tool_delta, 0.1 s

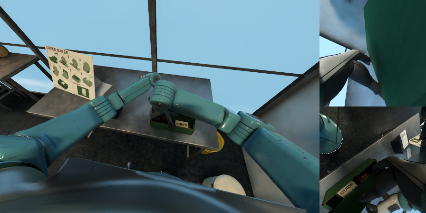R 33 444 274, 57 78 26, -82 53 20, 86, tips 15 -4 124, 21 98 126, 5 96 125. L 86 533 431, 11 98 17, -98 8 18, 96, tips 15 10 123, 21 -105 124, 4 -104 125. Base. Head 11 53. Camera 595, 0 80 60, 100 0 0

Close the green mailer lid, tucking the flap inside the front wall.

R486498501505504479500t500500500m498501501 L501500500500500500500t505502499i501501500m500500500 B500500500
